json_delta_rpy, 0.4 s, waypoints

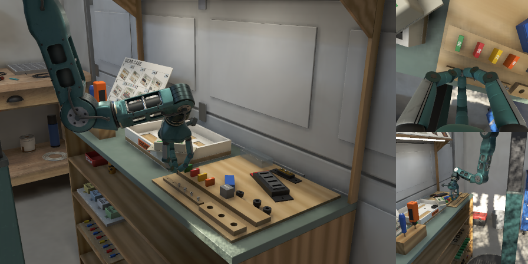R 394 -76 901, 4 0 -100, -22 -97 -1, 5, tips 0 -11 152, 10 6 152, -9 5 152. Base. Camera -194 -1018 1389, 55 77 -32, 81 -58 -1

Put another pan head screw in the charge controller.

{"arm": {"position": {"x": 63.3, "y": 124.9, "z": 79.9}, "rotation": {"roll": 3.4, "pitch": -7.5, "yaw": 19.0}, "grip": 0.00, "thumb": {"thumb_x": 0.0, "thumb_y": 3.9, "thumb_z": -1.8}, "index": {"index_x": -5.3, "index_y": -2.6, "index_z": -2.8}, "middle": {"middle_x": 5.2, "middle_y": -2.5, "middle_z": -2.8}}}
